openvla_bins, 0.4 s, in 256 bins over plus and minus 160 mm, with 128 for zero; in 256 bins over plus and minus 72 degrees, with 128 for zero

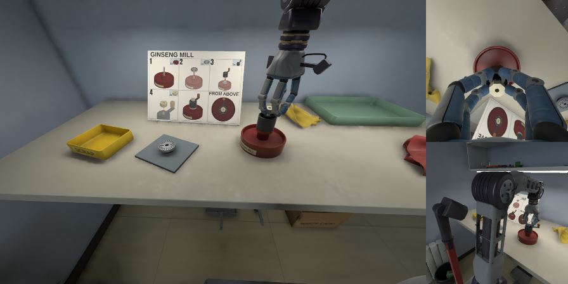R 183 -96 420, 0 81 59, -80 36 -48, 6, tips 18 -12 144, 18 10 144, -18 20 146, -18 -21 147. Camera 317, 0 -80 -60

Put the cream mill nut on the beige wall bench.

129 126 127 128 124 125 12 128 128 128 128 128 128 128 128 128 128 128 128
